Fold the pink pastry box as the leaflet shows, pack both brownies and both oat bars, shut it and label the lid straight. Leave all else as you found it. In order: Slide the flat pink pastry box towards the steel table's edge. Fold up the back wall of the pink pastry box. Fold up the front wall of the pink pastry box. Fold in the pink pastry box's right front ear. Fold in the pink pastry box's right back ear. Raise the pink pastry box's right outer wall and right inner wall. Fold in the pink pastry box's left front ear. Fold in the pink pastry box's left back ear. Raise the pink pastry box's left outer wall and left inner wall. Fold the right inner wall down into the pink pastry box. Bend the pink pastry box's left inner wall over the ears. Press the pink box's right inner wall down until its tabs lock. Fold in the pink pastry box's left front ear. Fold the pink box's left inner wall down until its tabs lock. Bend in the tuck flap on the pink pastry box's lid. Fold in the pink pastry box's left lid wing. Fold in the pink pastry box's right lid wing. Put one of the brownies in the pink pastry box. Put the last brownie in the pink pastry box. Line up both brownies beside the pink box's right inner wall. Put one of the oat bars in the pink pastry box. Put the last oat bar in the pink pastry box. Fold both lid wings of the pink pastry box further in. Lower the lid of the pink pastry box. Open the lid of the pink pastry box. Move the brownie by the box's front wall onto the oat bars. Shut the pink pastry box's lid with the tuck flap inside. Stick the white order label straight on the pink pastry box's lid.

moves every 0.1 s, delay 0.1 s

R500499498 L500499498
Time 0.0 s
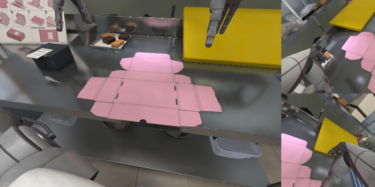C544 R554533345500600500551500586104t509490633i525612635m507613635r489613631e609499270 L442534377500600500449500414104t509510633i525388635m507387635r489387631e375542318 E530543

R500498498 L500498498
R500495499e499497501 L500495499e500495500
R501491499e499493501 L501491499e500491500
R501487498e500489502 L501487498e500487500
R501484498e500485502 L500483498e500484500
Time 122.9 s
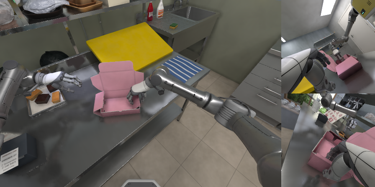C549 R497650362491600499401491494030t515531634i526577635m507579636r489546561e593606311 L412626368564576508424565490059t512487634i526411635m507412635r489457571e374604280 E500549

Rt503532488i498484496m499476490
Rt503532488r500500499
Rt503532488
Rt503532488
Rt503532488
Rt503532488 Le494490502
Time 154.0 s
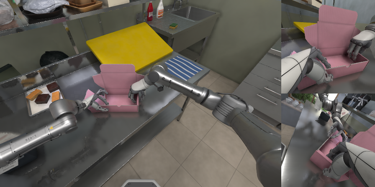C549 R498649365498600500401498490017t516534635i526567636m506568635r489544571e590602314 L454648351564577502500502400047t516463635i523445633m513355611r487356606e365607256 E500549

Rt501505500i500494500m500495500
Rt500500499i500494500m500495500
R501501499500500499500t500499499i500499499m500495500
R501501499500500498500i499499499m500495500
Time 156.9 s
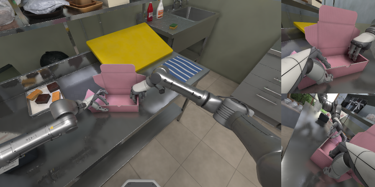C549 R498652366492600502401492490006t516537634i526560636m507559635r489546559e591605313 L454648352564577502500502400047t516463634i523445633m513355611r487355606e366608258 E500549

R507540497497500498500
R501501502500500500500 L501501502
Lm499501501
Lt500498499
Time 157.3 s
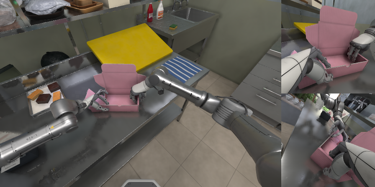C549 R498652368494600506401495489007t516535634i526559636m507558635r489545560e591605314 L454648353564577502500503400046t516462634i524445633m513355611r487356606e366608259 E500549

hold
hold
hold
R501504498497500499500t501507499m500499499 L501497500t500499500m499501501
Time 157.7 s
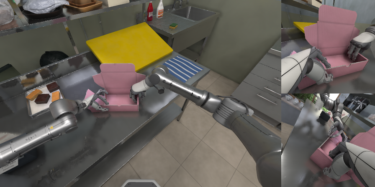C549 R498651367493600505401494489007t516535634i526559635m507558635r489545562e591605312 L454648352564577502500502400046t516462634i524445633m513355611r487356606e366607257 E500549

R501504498496500497500t501512497i499495498m500497498 L501495500i500501500m499500500r501500500
R501505499495500496500t501515495i498494497m499495497r500500501 L501494501t500501500i500499500m500500499r501500500
R501506499496499496500t501515495i498493497r500501500 L501493501m500500499r501500500
R501505499497499497500t501515496r500501500 L500484500500500501500t500501500i500499500m500500501r501500500
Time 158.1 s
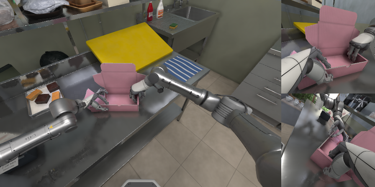C549 R498652367496600502401496489005t516536634i526558635m507557634r489545561e589604314 L454647352564577502500502400047t516463634i524445633m514355611r487356606e365607257 E500549

Rt501515496m500496499 L500475499501501503500t500501500i500498500m500500501r501500500
Rt501515496 L497472500502502508500t499504500i500496500r499500500
Rt501515495 L495477502502503513500t498513500i501488501m497501500r500500501
Rt501515495 L493482503502503516500t496522500i501480502m495502500r501501501
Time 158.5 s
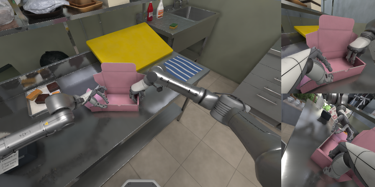C549 R498652367499600501401499488005t516536634i525558635m506556634r489547560e588603315 L453639352560580502499503400050t516465634i524442633m514355611r487356606e363602260 E500549

Rt501515495 L492485504503504518500t496526500i501477502m495502501
Rt501515496 L491486503503504518500t496526500i500476501m496501501r501501501
Rt501515495 L492487503503504518500t497521499i500477500
Rt501515495 L493488503503504518500t497517498i500478500
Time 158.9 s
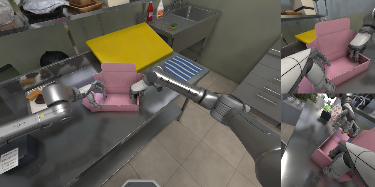C549 R498652367499600501401499488005t516536634i525558635m506556634r489547560e588603315 L449633354539592503493506400092t511494635i525415636m508357612r488357608e361593267 E500549

Rt501515495 L493488503503504519500i500483500
Rt500515495 L492488503502504519500i500490499
Rt500515495m500497499 L493488503502504517500i500494499
Rt500515495 L496492502502502511500i500496499
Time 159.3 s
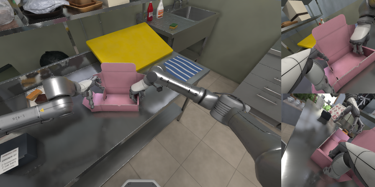C549 R498652367499600501401499488005t516536634i525558635m506556634r489547560e588603315 L444628355514599506485508401104t509511633i525390636m507357612r488357608e361587275 E500549

Rt500515495 L499497500
Rt500515495
Rt500515495
Rt500515495
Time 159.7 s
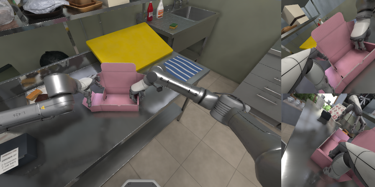C549 R498652367499600501401499488005t516536634i525558635m507556634r489547560e588603315 L442627356505600507483508402104t509511633i525386634m507357612r488357608e361585278 E500549

Rt500515495
Rt500515495 Lm500503503r500504503
Rt500515495 Lm500510510r499532513
Rt500515495i499494498 Lt500499500i501501500m500521517r499577502
Rt500515495 Lm500522517r500585471
Rt500515495 Lm500514510r502558455
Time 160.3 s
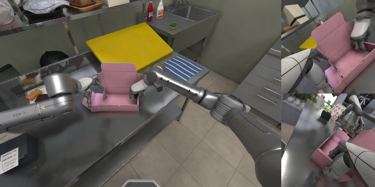C549 R498652367499600501401499488005t516536634i525558635m507556634r489547560e588603315 L442627356505600507483508402104t509511633i525387635m507368623r487399621e361585278 E500549

Rt499515495 Lm500511506
Rt499515495 Lr501504487
Rt499515495 Lr500501493
Rt499515495 L499502500498500500500t501494501i500506501m500504500
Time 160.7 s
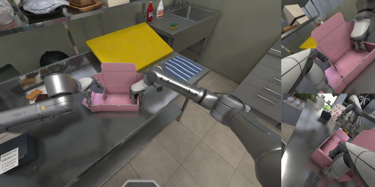C549 R498652367499600501401499488005t516536634i525558635m507556634r489547560e588603315 L442627356505600507483508402104t509510633i526387634m507387635r489456576e361585278 E500549

Rt499515495 L493513501495498501500t501491501i500509501m500506500e500496503
Rt499515495 L488522503492497501500t502489501i500511501m500509500e501498503
Rt499515495 L488526503491497501500t502490500i500510500m500510500e502501503
Rt499515495 L491526501492498501500t501495500i500509500m500510500
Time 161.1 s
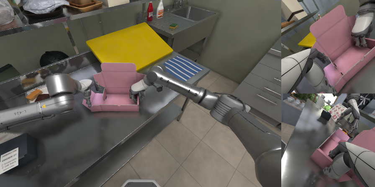C549 R498652367499600501401499488005t516536634i525558635m507556634r489547560e588603315 L440632356504600501485502401089t510501634i526397636m507393635r489456572e361584278 E500549

Rt499515495 L495525500494499501500t501496500i500503500m500505500
Rt499515495 L498525499496499501500t501496500i500503500m500505500
Rt499515495 L500525499497499501500t500497500i500501500m500501500
Rt499515495 L501524498497500501500t500501500i500499500
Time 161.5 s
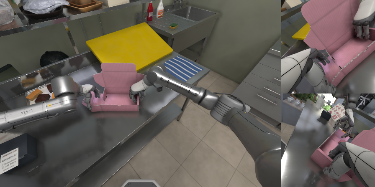C549 R498652367499600501401499488005t516536634i525558635m507556634r489547560e588603314 L437644356503600491487492401072t511493634i526405636m507404635r489456572e363589278 E500549

Rt499515495 L501519498t500499500i500501500m500503500
Rt499515495 L501514499499500500500t500494500i500502500m500503500r500500499
Rt499515495 L501511500t500499500i500499500m500501500
Rt499516495 L501509500i500500499m500501500
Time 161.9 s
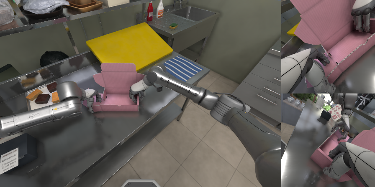C549 R498652367499600501401499488005t516536634i525558635m507556634r489547560e588603315 L437652356503599488487489401067t512490634i526406636m507406635r489456571e365592278 E500549

Rt499516495 L501505499i500501500
Rt499516495m500498499 Li500501500
Rt498516495
Rt498516495
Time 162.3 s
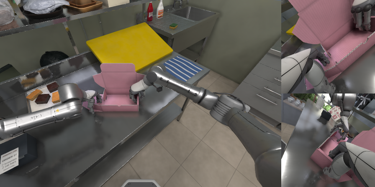C549 R498652367499600501401499488005t516536634i525558635m507556634r489547560e588603315 L437653356503599489487490401069t512492634i526407635m507407635r489456571e365593278 E500549

Rt498516495 Lm500500501
Rt498516495
Rt498516495 Lm500499502
Rt498516495 L501500503502499500500
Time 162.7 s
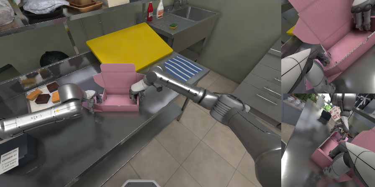C549 R498652367499600501401499488005t516536634i525558635m507557634r489547560e588603315 L437653356503599490487490401069t512492634i526407635m507407635r489456571e365593278 E500549

Rt498516495 L502497512508496500500
Rt498516495 L503493520514495499500
Rt498516495 L504491522517494499500
Rt498516495 L507491519515495499500m500500499
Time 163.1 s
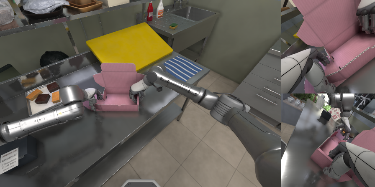C549 R498652367499600501401499488005t516536634i525558635m507557634r489547560e588603315 L437651363504600506493506400070t512492634i526407635m507406636r489456571e367599276 E500549

Rt498515495 L512492514512496499500
Rt498515495 L518494509508497500500t500499500e514514507
Rt498515495 L524496503
Rt498515495 L528496500
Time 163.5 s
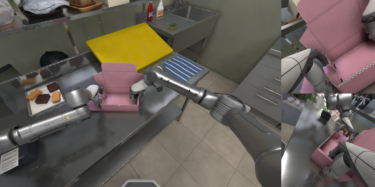C549 R498652367499600500401499488005t516536634i525558635m507557634r489547560e588603314 L442649368504598518498518402069t512492634i525407635m507406636r489456571e371604276 E500549

Rt498515495 L531496499
Rt498516495m500498500 L531496499
R501504498499500500500t498516495 L531497499i501499500
Rt498516495 L525497499
